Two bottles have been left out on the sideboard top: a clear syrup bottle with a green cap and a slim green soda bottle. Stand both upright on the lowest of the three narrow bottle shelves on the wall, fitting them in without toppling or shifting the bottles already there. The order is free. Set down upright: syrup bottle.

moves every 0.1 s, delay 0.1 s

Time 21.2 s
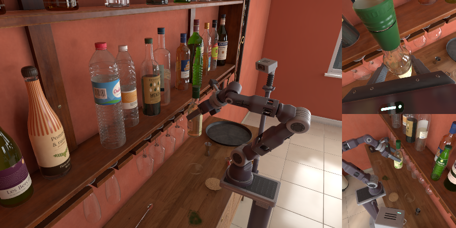C527 R529627502448569551571500571069e614598433

R512451533502494501500
R512450532502493501500
R511450531502492502500
R509451530502492502500
R507453527502492502500
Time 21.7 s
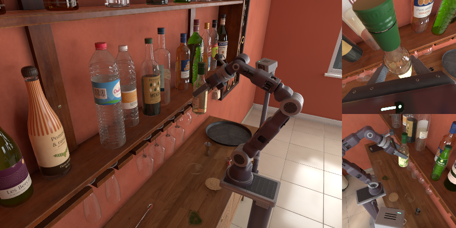C527 R535604518443569544561501579069e614591451

R503461521502494502500
R499471513
R497482506502499502500
hold
hold
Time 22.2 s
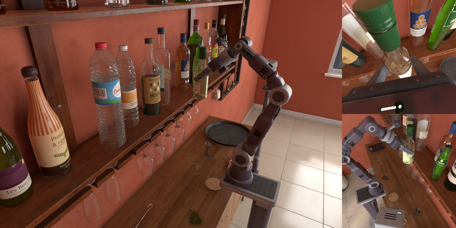C527 R536591526439568541556500583069e607586462

hold
R495497504
R487497509
R477499516
R469500521
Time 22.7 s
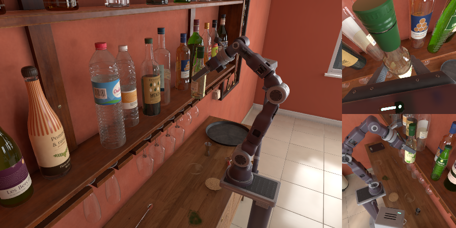C527 R532590529439568541556500583069e605585464

R465502524
R464502524
R467503522
R471503520
R478503515
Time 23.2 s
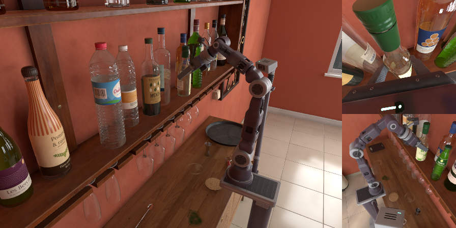C527 R515593540439568541556500583069e591582472

R487503509
R495504503
R500504501
R501503499
R501503499
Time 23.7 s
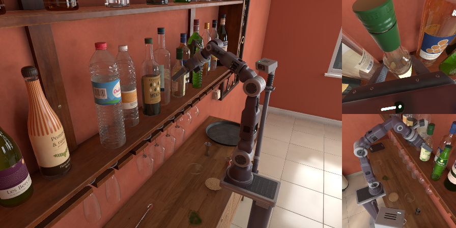C527 R510596544438567541556500583069e586582475

hold
hold
R501498500
hold
hold
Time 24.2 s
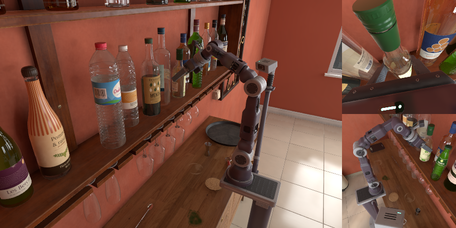C527 R510596544438567541556500583069e586582475

hold
R500500500501500500514
hold
hold
R500500500
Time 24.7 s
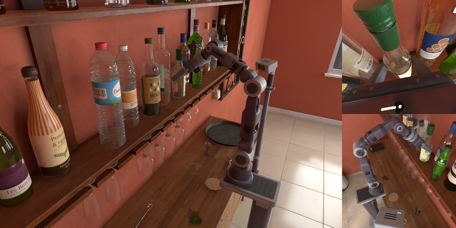C527 R510596544439567542556499583082e586582475

hold
R505501496
R512501492
R524499484
R534497476499500500500
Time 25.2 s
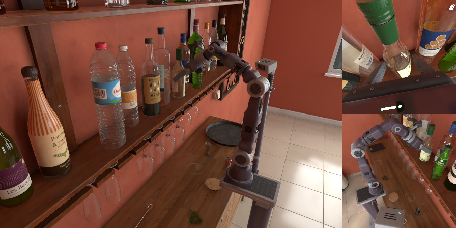C527 R513596542438567542556499583083e589582473

R542496471
R544495470
R542496471
R539496473
R530497479
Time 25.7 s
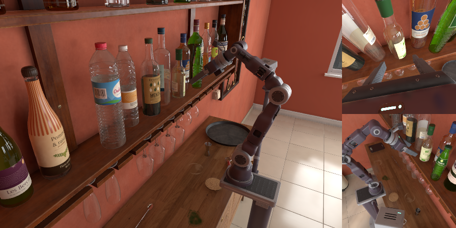C527 R534594528438566542556500583083e607586463

R520498486
R510499493
hold
R500500500
hold
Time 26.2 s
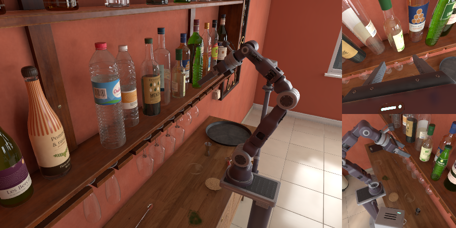C527 R541593523438567541556500583083e614589459

hold
hold
hold
hold
hold
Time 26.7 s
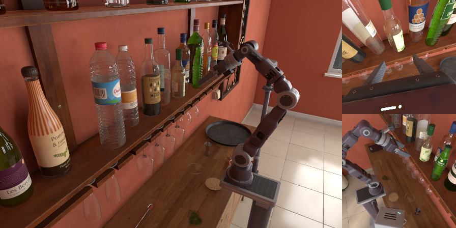C527 R541593523438567541556500583083e613588459

hold
hold
hold
hold
hold
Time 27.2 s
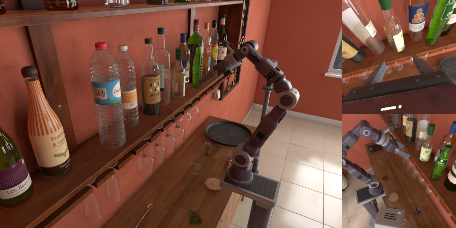C527 R541593523438567541556500583083e613588459

done
